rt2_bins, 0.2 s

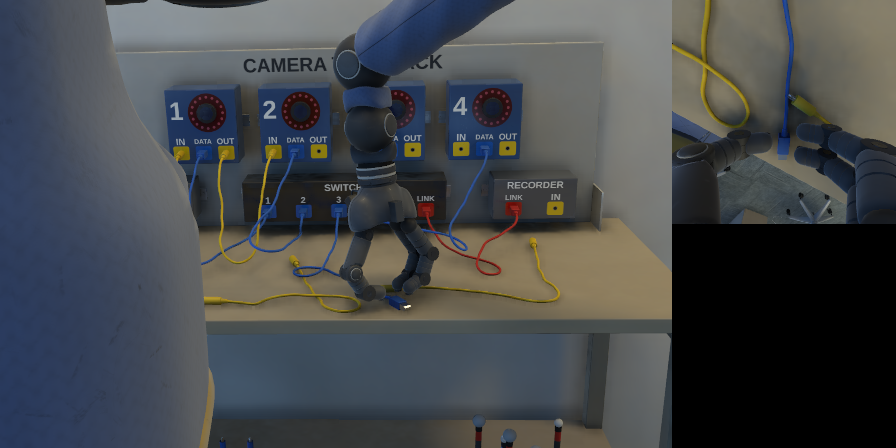R 631 -433 816, -11 -11 -99, 46 -88 4, 26, tips 0 -25 159, 15 23 160, -15 23 160. Camera -501 -284 1294, 95 -5 -30, -6 -100 -3

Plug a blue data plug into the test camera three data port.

0 128 128 125 128 128 128 212 128 128 128 128 128 128 128 128 128
